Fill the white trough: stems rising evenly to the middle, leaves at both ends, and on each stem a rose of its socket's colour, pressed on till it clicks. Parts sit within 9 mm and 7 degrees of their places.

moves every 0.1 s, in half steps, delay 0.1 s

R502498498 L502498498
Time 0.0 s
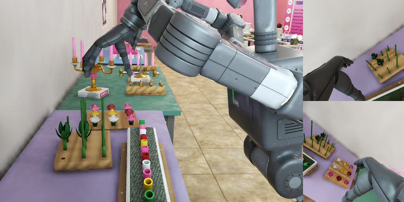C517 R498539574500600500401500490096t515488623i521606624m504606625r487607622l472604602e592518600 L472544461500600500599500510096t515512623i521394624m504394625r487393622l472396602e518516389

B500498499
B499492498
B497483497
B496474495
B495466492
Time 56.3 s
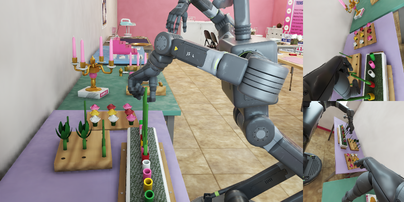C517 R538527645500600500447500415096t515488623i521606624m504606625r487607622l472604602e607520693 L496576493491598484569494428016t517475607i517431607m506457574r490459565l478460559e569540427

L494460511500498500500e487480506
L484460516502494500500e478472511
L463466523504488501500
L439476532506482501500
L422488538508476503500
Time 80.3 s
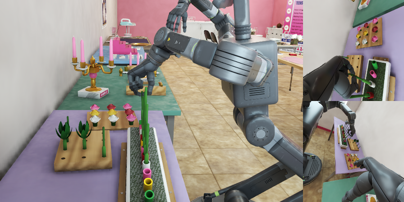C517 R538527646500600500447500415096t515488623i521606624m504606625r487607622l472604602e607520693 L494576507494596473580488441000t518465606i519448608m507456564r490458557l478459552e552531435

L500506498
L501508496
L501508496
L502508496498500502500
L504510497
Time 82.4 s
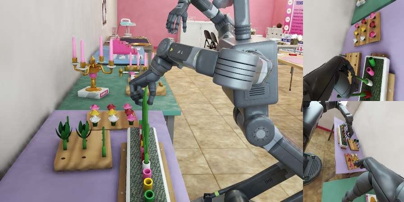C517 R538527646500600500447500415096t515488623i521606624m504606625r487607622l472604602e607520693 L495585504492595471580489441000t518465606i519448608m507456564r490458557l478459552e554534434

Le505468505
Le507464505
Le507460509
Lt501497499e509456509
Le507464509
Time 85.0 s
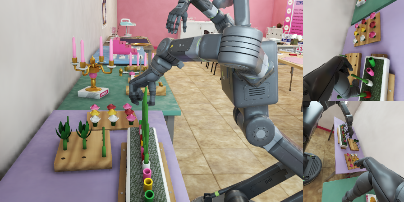C517 R538527646500600500447500415096t515488623i521606624m504606625r487607622l472604602e607520693 L495584505491595471580489441016t517475606i517431607m507456574r490459565l479461559e556523436

L497462510502502500500
L483452508504508499500
L468448500506514497500
L447452487510522497500
L435464473515526496500
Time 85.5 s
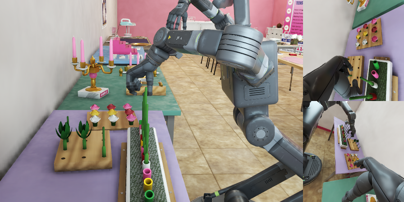C517 R538527646500600500447500415096t515488623i521606624m504606625r487607622l472604602e607520693 L490573506491596475575490435016t517475606i517431607m507456574r490459566l479461559e555522436

L433480459515528494500
L436494449515530494500
L443506444515532496500
L453516441515532496500
L459524440515532496500e486524502
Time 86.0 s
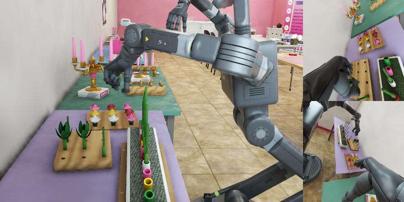C517 R538527646500600500447500415096t515488623i521606624m504606625r487607622l472604602e607520693 L474570496491599489557496418016t517475606i517431607m507456574r490459566l479461559e553528436

L466532437515532496500
L470544436515532496500
L476552438513530496500
L484556450511524495500
L492550465508516497500
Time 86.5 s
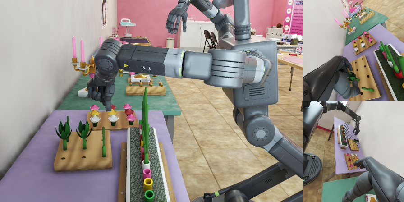C517 R538527645500600500447500415096t515488623i521606624m504606625r487607622l472604602e607520693 L466581480495600505532507405016t517475606i517431607m507456574r490459566l479461559e547536438

L498542482504508499500
L501528494500504500500
hold
hold
hold
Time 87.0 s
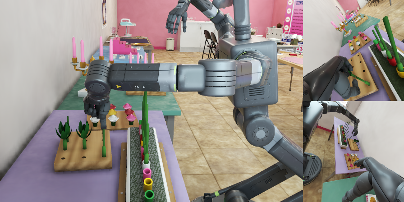C517 R538527645500600500447500415096t515488623i521606624m504606625r487607622l472604602e607520693 L465591475498600510524510403016t517475606i517431607m507456574r490459566l479461559e544541439

hold
hold
L502498500
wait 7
L502514500t500496500i500504500e500500500
L502530500t500495500i500505500e500506500
L502534500e500510500
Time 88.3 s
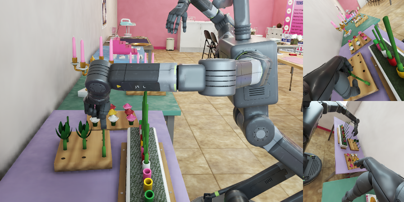C517 R538527645500600500447500415096t515488623i521606624m504606625r487607622l472604602e607520693 L465592476497600509524510403015t517474606i517432608m507456574r490459566l479461559e544541439

L502526500i500505500e500508500
L502514500t500499500i500505500
Lt500498500i500505500
Lt500497500i500505500
Lt500496500i500505500
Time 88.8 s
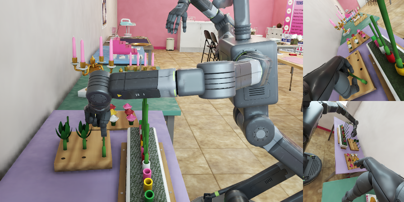C517 R538527645500600500447500415096t515488623i521606624m504606625r487607622l472604602e607520693 L465598476498600509524510403006t517469606i518440608m507456574r490459566l479461559e544543439

Li500505500
Lt500497500i500505500
Lt500497500i500505500
Lt500501499i500501499
Lt501499498i501503497m500500498r500500499l500499499
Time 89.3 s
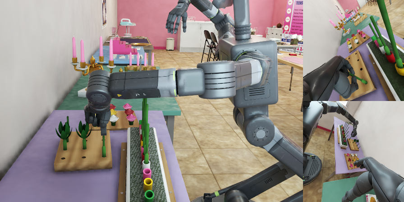C517 R538527645500600500447500415096t515488623i521606624m504606625r487607622l472604602e607520693 L465597476497600509524510403000t517465607i519446609m507456574r490459566l479461559e544543439

L500496500t501498498m500500497r500500497l501500497
L500480500t501496499m500500497l501500497
L502462500i500503499m500500497r500500497l501500497
L502442498502498500500m500500497r500500497l500500498
L503426492502494498500m500500497l500500498
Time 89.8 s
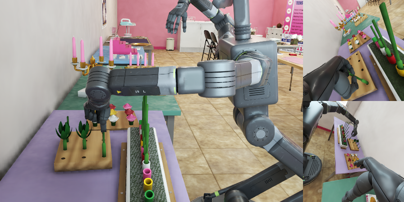C517 R538527645500600500447500415096t515488623i521606624m504606625r487607622l472604602e607520693 L465593476497600509524510403000t518465606i519447608m507456570r490459562l479461556e544541439

L505418474504486497500t500496498i501504498m500500497r500500497l500499498
L510420453508480497500m500500497r500499498e526478485
L517428430510474497500m500500497r500499498l500499499e537480479
L523440418511470495500
L529454413513468496500
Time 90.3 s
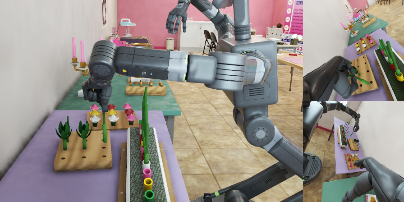C517 R538527645500600500447500415096t515488623i521606624m504606625r487607622l472604602e607520693 L467573464498599516540515410000t518465606i519447608m507456565r490459559l479460553e552536435

L533466414513468496500r499499499l500499499
L537472416513468496500
L541476417511466493500
L547482417511466493500
L548486422513468496500
